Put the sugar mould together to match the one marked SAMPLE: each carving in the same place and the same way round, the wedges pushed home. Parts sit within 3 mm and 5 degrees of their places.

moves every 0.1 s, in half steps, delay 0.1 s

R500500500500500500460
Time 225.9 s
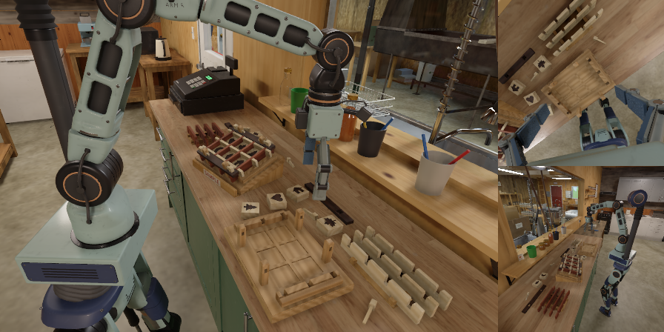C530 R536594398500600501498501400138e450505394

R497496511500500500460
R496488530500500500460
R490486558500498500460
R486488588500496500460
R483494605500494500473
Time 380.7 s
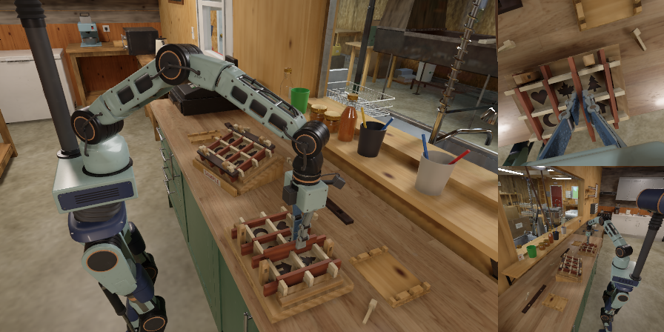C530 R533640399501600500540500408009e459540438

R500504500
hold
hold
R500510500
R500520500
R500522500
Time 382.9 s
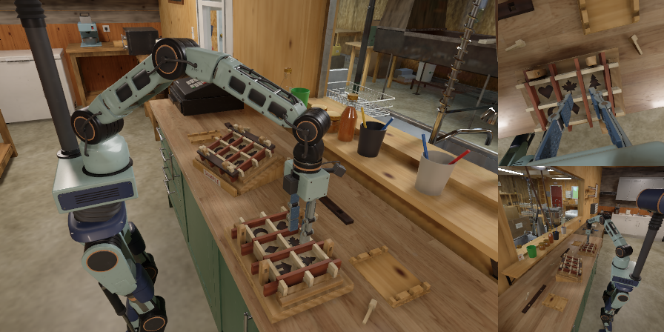C530 R532630402501600501545500411045e457537439

R490428586500474500500
R489450602500472503500
R489472613500468503500
R489486616500466500500
R489494616500464500500
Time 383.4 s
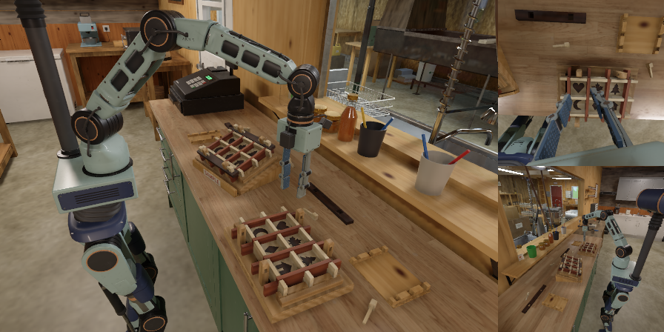C530 R530615428501600500568499427045e448524450

R488498617501464501500
R489500616501464501500
R489500616501462501500
R486500616501460501500
R489500616500460500500
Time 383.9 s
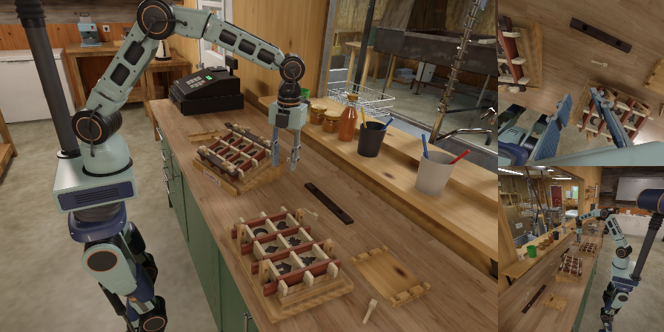C530 R527614460501600500589500455045e443518461

R489500616500462500500
R488500617501462501500
R488500617501462501500
R489500616500462500500
R489500616500464500500
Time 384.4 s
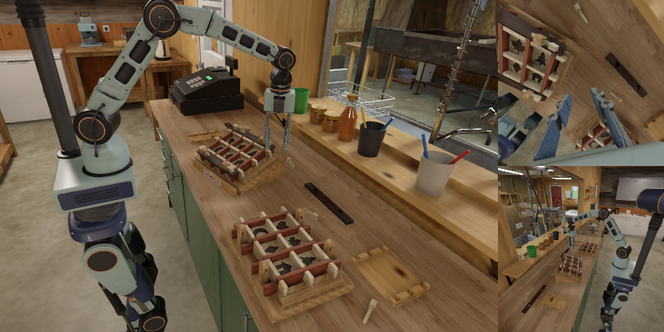C530 R524614493500600500600500491045e442517471

R488500617503466500500
R489502619503466500500
R489502616500468500500
R488502617500472500500
R488504617501474499500
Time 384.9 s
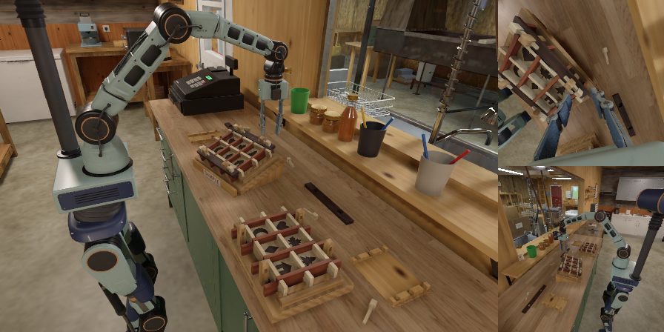C530 R520614525500600500597500523045e446522483

R489506608501478499500
R492508588500484500500
R495512562501490501500
R496512535503494500500
R499508516
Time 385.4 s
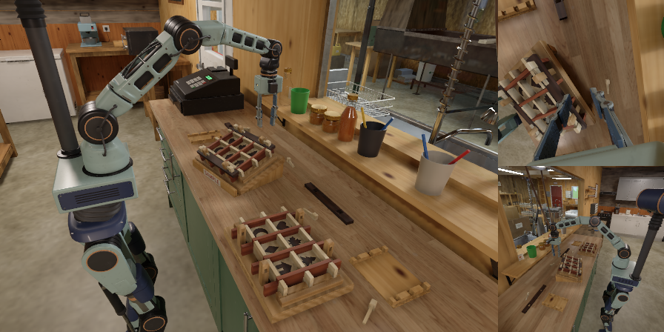C530 R518617549499600500592501539045e450531496

hold
hold
hold
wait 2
B500502500
B500505500
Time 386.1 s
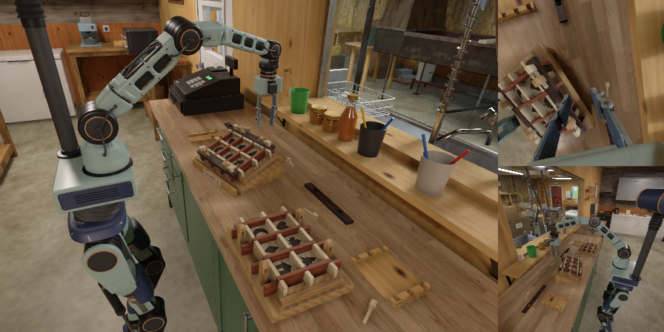C530 R518617550500600501592500539045e450531496

B500509500
B500512500
B500516500
B500520500
B500523500
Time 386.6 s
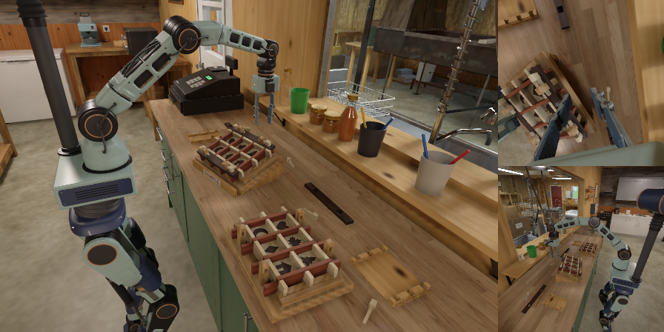C530 R515617556500600501592500539045e448531501

B500525500
B500527500
B500530500
B500533501
B500535501
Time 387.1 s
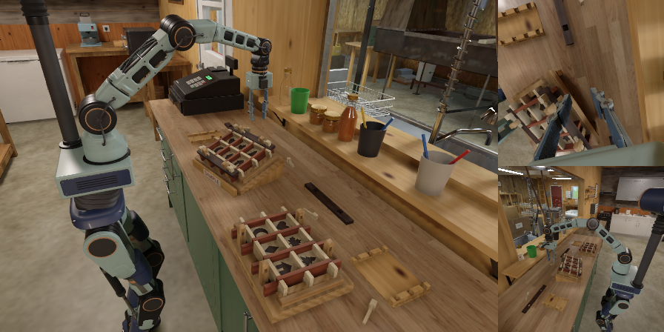C530 R509617570500600501592500539045e442531514

B500536500
B500536500
B500537500
B500538500
B500538500
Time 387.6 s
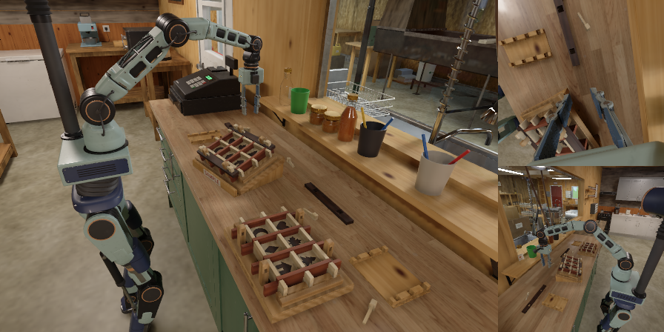C530 R501617589500600501592500539045e434531533

B500538500
B500537500
B500536500
B500535501
B500533501
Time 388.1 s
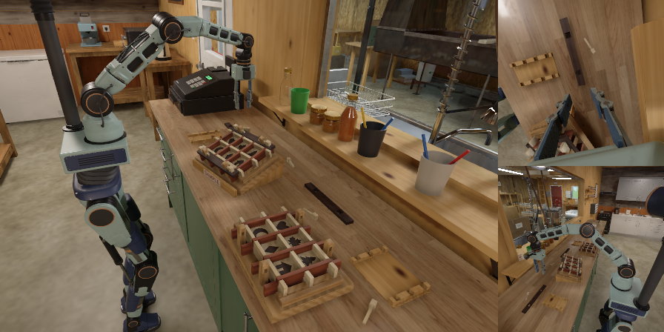C530 R493617608500600501592500539045e425531552

B500531500
B500529500
B500526500
B500523500
B500521500
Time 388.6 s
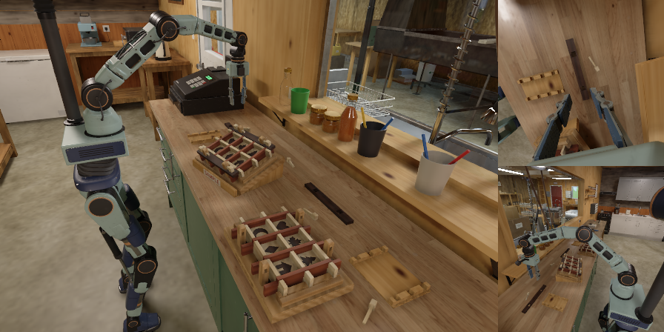C530 R486617623500600501592500539045e419531567

B500518500
B500514500
B500510500
B500507500
hold
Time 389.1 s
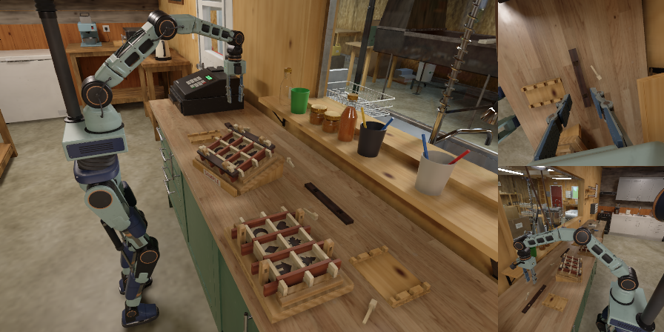C530 R483617630500600501592500539045e415531576

hold
hold
hold
hold
R500522500
